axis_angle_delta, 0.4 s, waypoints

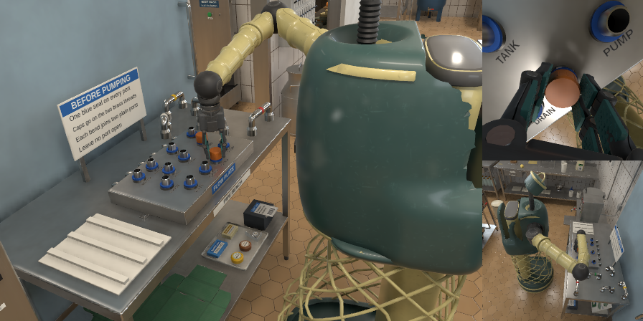R 502 -173 86, 0 0 -100, -93 -36 0, 38. Base. Camera 51 925 750, 27 -81 -51, -96 -28 -6

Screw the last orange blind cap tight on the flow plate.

position: 0.0 0.0 0.0; rotation: -0.01 0.01 -1.00 48.0; gripper: 2.9
base: 0.0 0.0 0.0
